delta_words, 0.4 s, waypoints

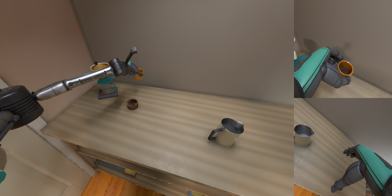R 498 247 91, 0 100 0, 26 0 96, 96, tips 15 -12 123, 21 106 124, 4 106 125, -13 107 122, -28 104 102. L -60 302 617, 58 69 42, 46 15 -88, 43, tips 15 -16 124, 21 -73 125, 4 -74 126, -13 -70 122, -28 -70 109. Base. Head 15 33. Camera 479, -2 64 77, 100 4 0

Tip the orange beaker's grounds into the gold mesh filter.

R right 0 tipaway 0 L left 82 up 67 away 7 tipaway 2 tipleft 12 close 15t500479496i500511498m500506499r500503499l500500500 B500500500
